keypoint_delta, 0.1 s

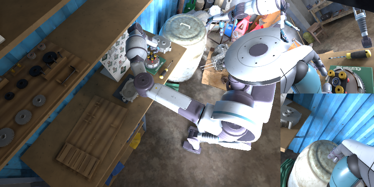R 561 1034 1072, 0 100 0, -68 0 73, 119, tips 21 -14 152, 30 130 154, 6 130 155. L 37 1066 879, 0 100 0, -100 0 -2, 10, tips 25 -37 133, 26 -80 135, 9 -54 92. Base. Camera 1185, -5 90 43, 100 5 0

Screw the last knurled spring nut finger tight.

R500500499499499501499499501t500500500 L500500481498500493506500505t500500500i500500500m500500501 B500500500
